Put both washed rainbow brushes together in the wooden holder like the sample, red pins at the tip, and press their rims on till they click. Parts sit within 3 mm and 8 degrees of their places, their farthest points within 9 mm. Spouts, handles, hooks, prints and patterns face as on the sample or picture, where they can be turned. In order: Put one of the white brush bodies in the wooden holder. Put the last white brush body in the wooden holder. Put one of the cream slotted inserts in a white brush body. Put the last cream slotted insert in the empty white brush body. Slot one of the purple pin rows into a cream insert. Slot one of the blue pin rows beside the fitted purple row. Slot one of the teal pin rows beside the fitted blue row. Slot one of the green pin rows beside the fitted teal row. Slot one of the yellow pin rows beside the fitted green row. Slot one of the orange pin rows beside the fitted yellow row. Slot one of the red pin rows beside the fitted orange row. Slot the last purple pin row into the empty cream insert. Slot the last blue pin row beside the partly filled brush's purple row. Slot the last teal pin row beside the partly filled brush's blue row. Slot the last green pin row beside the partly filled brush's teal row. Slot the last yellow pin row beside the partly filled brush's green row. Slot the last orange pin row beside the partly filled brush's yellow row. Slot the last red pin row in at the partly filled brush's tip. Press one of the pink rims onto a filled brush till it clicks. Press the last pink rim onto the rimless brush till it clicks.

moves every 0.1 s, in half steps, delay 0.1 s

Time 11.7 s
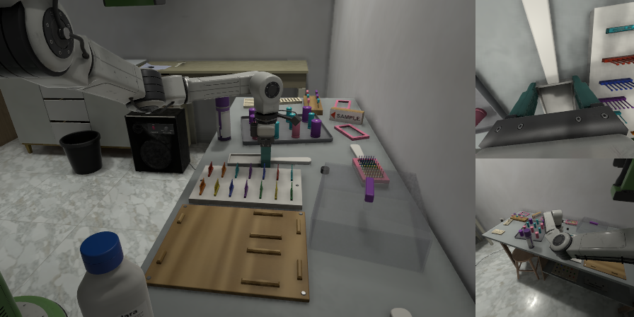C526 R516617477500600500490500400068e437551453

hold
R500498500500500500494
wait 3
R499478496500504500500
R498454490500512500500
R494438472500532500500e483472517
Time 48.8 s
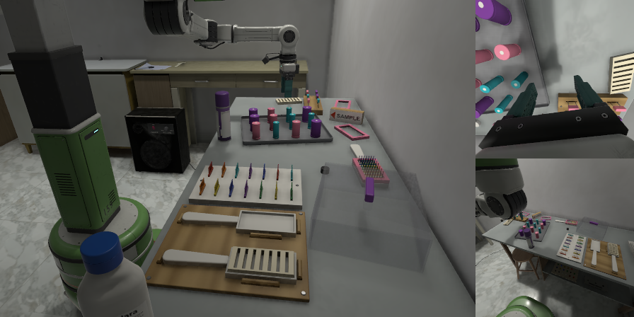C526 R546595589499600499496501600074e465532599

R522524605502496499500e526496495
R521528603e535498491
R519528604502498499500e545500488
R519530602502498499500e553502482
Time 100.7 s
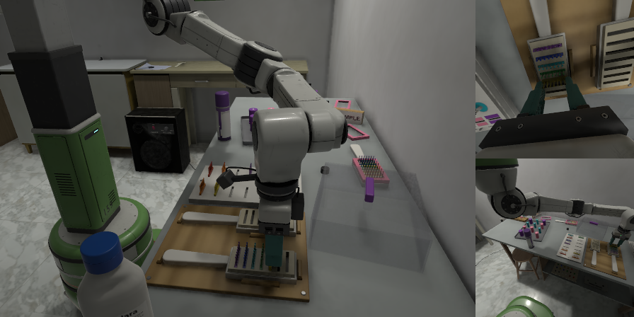C526 R510606365500600500516500599042e508537447

hold
hold
R498500501500500500512
R498508501
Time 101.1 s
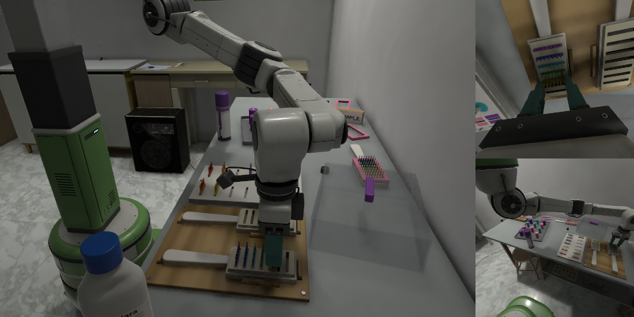C526 R510606365500600500516500599042e508537447

R501518502
R500514500
R500504500
hold
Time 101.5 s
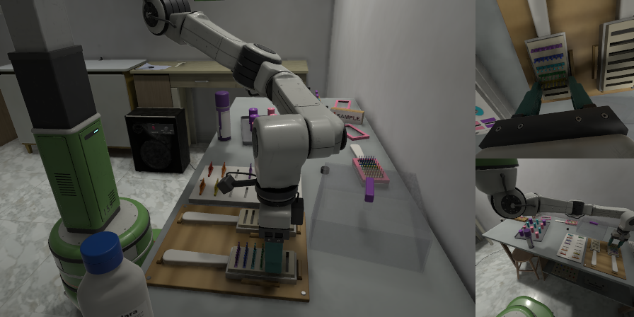C526 R510608365500600500516500599054e507539447

hold
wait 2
R500482500
R497466503
R489462521
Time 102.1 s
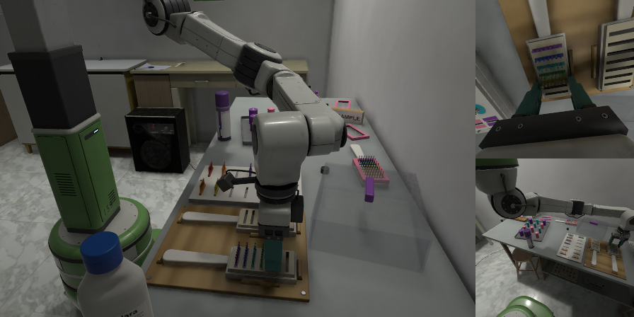C526 R510606365500600500516500599054e508538447

R476472543e541498542
R463486567
R454496583
R450502589
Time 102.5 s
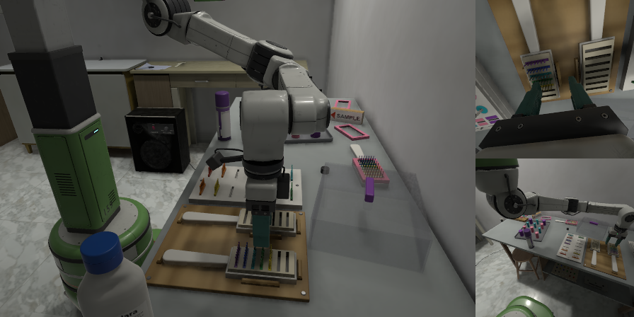C526 R503601378500600500516500599054e518540460

R450502589
R449504592e526524565
R449504592
R449504592
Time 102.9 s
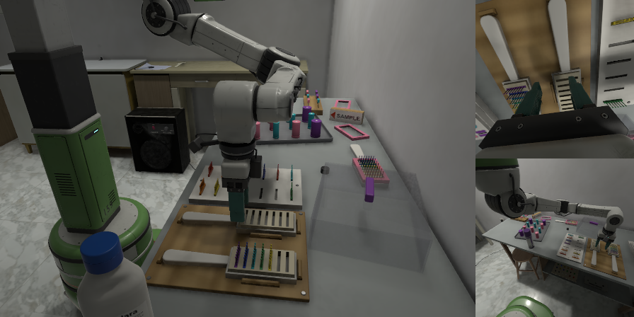C526 R494602395500600499516501599054e523544471

R448504590
R448504590e509522554
R451504591e509518552
R451502591e506520551
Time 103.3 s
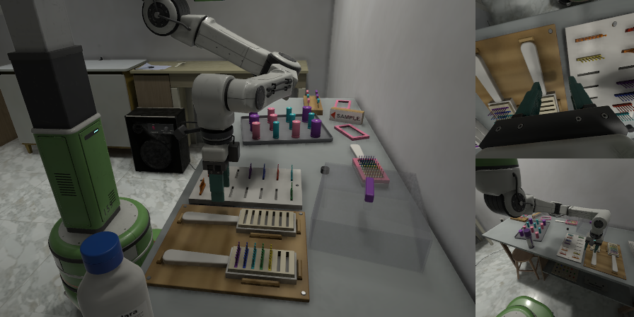C526 R483602414500600499516501599054e525550483

R450504589e501522549
R458514575e496522542
R467526559e494524534
R480536533e492522524
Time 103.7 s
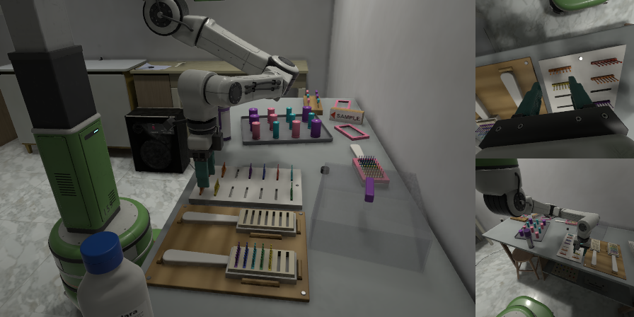C526 R473605431500600500516500599054e526554494

R492538512e492516514
R500524500
R500508500
R500500500
